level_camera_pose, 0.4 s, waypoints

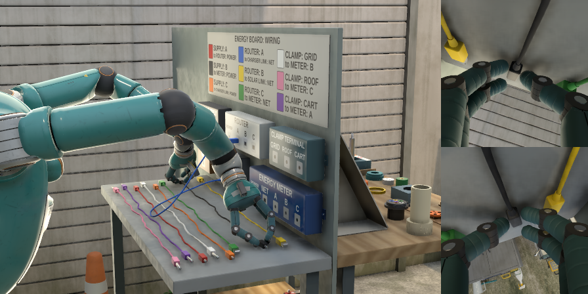R 87 491 1389, 37 74 -57, 93 -27 25, 12, tips 0 -14 144, 12 15 146, -12 15 146. L -136 491 1978, -13 74 66, -85 26 -46, 13, tips 0 15 144, 12 -14 147, -12 -16 146. Base. Camera 510, 0 19 98, 100 1 0
R522623597537574443593473525012t500500500i500500500m500500500 L466623744487574566415526454013t500500500i500500500m500500500 B500500500

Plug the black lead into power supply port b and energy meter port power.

R522623598537574444593473525005t500500501i500498500m500492500 L467623744487574566415527454003t500497501i500507500m500507500
